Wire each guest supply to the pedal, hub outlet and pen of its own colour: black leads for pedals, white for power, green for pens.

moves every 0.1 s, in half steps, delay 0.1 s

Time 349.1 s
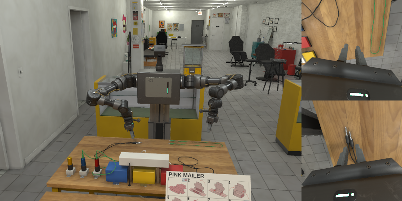C517 R467718712521598500497500400023e395629700 L609682669487599506543500590023e662598704

R467542495500504511500
R475538494499504507500
R485532496500502504500
R493524499
R498516501
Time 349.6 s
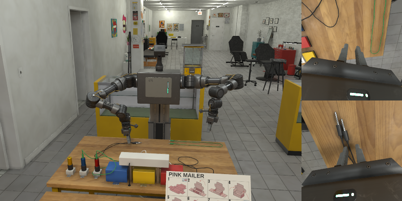C517 R460727710514599500494501400023e394634703 L609682669487599506543500590023e662598704

R500510500
R502504499
R501502502500500500507
R500500504
R501500506500500500513
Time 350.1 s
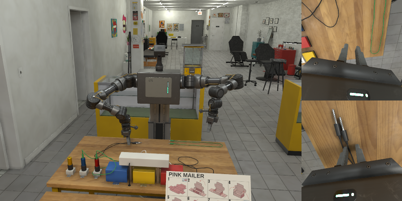C517 R460729711514599500494501400023e394636703 L609682669487599506543500591023e662598704

R503500507499500498500
R506500508498500496503
R512498508500500489500
R518498505500500485500
R523498503499500478500e465510540
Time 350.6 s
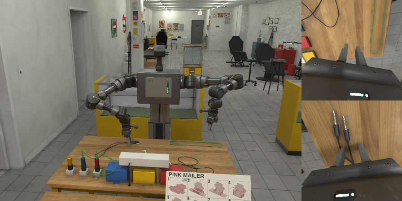C517 R462729712519598499494500400039e391637707 L609683669487599506543500590023e662598704

R529498500498500472500e461510549
R530498499498502472500
R526498499499500474500
R520498500498500481500
R513498499499500487500
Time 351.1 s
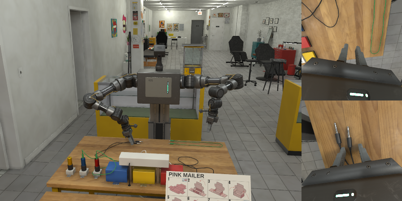C517 R468729712537593499494501400039e385640715 L609682669487599506543500591023e662598704

hold
hold
hold
R500500500500500500461
hold
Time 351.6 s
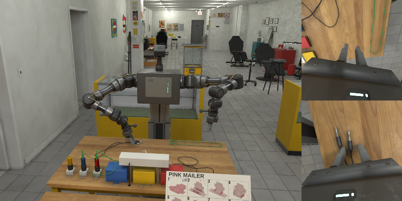C517 R470729712542591498494500400039e383641718 L609682669487599506543500591023e662598704

hold
hold
hold
hold
hold
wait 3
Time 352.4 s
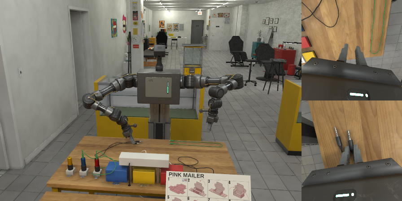C517 R470729712542591498494500400012e383641718 L609682669487599506543500590023e662598704

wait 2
R500494500
R502486499500502500500
R503474497500506500500
R508462494500508500500
R516450486499516498500
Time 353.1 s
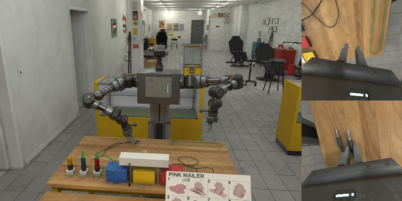C517 R470725712542591497492500400012e383638717 L609682669487599506543500591023e662598704

R524442480500524500500
R533444467500532500500
R545450453500536500500
R555464438500538500500e570466418
R563474425500538500500
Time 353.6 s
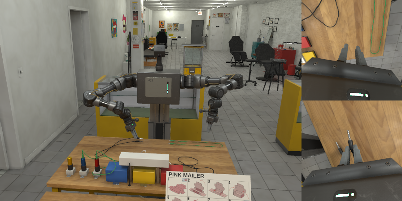C517 R477713705541591488471500404012e388633708 L609682669487599506543500591023e662598704

R568484418500538500500
R569488414500540500500
R566492413500540500500
R562496413500540500500
R557502413500540500500
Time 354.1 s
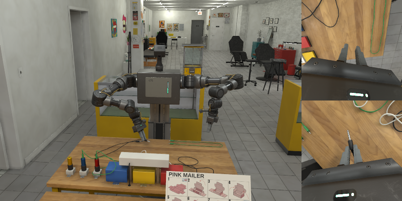C517 R494709683533591474438500421012e416625686 L609682669487599506543500590023e662598704

R551506413498540501500e582490463
R546510413498540501500e581494470
R543512415498540501500e577500476
R539516416500542500500e573510482
R533518417500540500500e569516488
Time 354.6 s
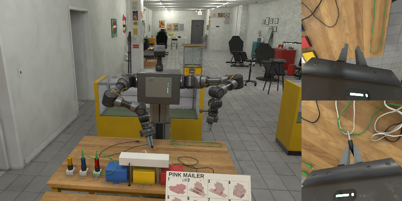C517 R506711663524591465417500444012e432624680 L609682669487599506543500590023e662598704

R525520419499540498500e562514492
R513524422498540501500
R502526422498540501500
R495528426500540500500
R491528427500538500500
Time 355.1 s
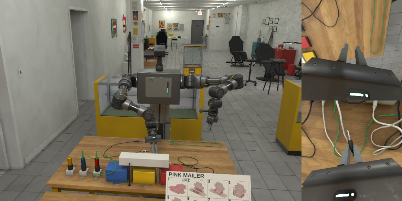C517 R511716642510591459403500476012e448628678 L609682669487599506543500591023e662598704

R490526430500534500500
R491520436498526501500
R491516441498520501500
R491512447498516501500e537502503
R494508457500512500500
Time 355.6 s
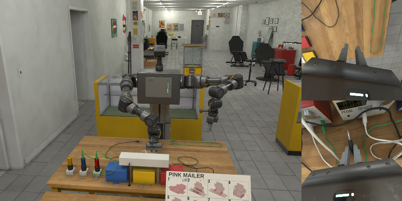C517 R509722624498591458400500504012e461634679 L609682669487599506543500590023e662598704

R497504469500508500500
R498502481
R499502492
hold
hold
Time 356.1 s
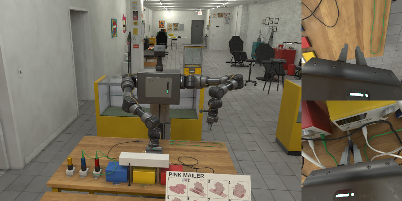C517 R508723618496591458400500509012e465634679 L609682669487599506543500590023e662598704

hold
hold
R499502492
R497504484
R497504484
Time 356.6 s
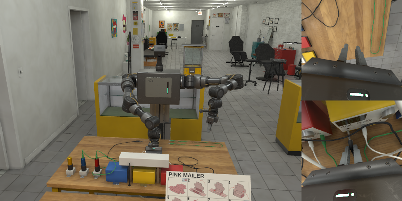C517 R508724616496591458400500509012e466635679 L609682669487599506543500591023e662598704

R499500487
R500500489
R500500489
R499500492
R498498490
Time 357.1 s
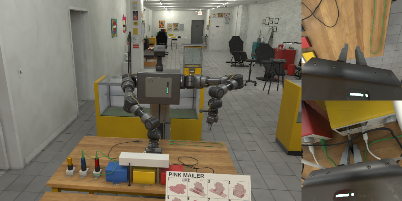C517 R507724614496591458400500509012e469635680 L609682669487599506543500590023e662598704

hold
R499500492497502499500
hold
hold
R500500485
R498500477
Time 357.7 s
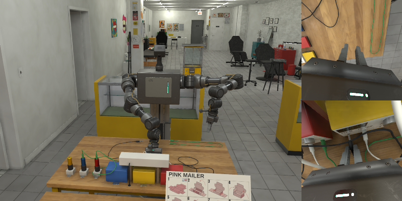C517 R507724614496591459400500509012e469635680 L609682669487599506543500590023e662598704

R497500469
R495502465
R496504462 L500502496502500499500
R494504459
R495506454
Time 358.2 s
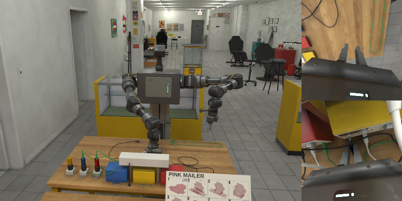C517 R507723611496592460400500510012e474636681 L609682670487599505543501590023e662598704

R495504456
R497504464
hold
hold
L500504489
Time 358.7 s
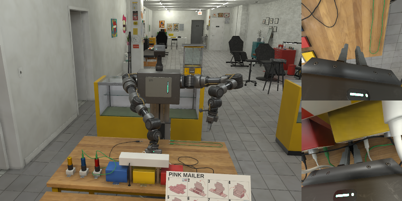C517 R507723608496592460400500510012e480637683 L609682670487599506543500590023e661598703

hold
R497504469
hold
R496504467
hold
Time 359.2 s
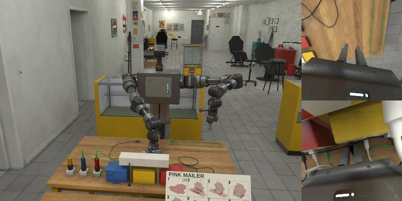C517 R507723608496592461400500510012e481637683 L609682670487599506543500590023e661598703

hold
hold
R496506467
hold
R496506467
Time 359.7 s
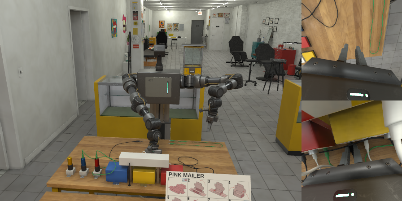C517 R507723608496592461400500510012e483637683 L609682670487599506543500590023e661597703

hold
hold
hold
R498514481493500499500e480512496
R499508487e449518490
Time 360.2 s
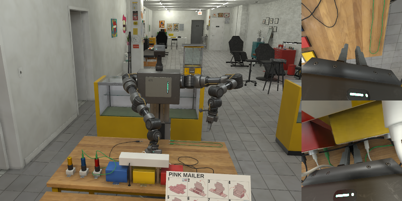C517 R507723608495592460400499510012e482637683 L609682670487599506543500590023e661597703

R498506496e438518489
R499506498
R500506500
hold
hold
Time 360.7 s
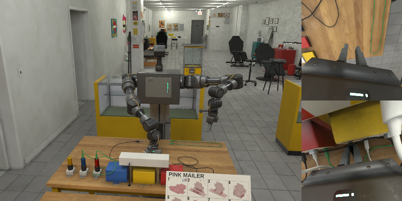C517 R507723608496590458400500510012e473639682 L609682669487599506542500591023e661597703

hold
R501506506
R502506514
R501504522
R502504530
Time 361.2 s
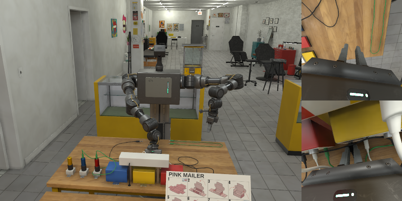C517 R507723608496590456400500510012e471640681 L609683668487599506543500591023e661597703

R503504536
R504504542
R504504542
R504504538
R502504528
